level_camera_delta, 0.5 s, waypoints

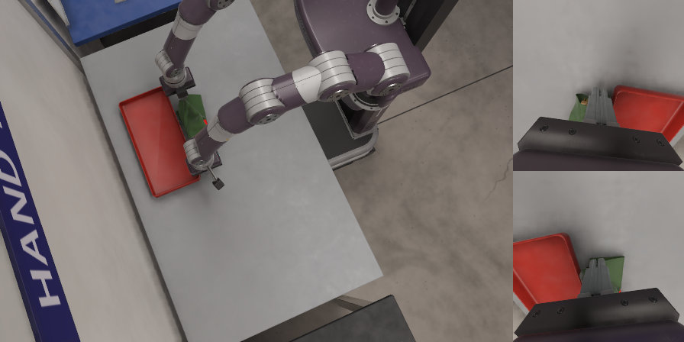R -254 1410 570, -1 100 0, 92 1 38, 2. L -169 1423 326, 0 100 0, -92 1 -38, 2. Base. Camera 1462, -1 98 22, 100 1 0

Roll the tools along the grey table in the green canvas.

R506492504500502500503 L496452496500500500498 B500501500
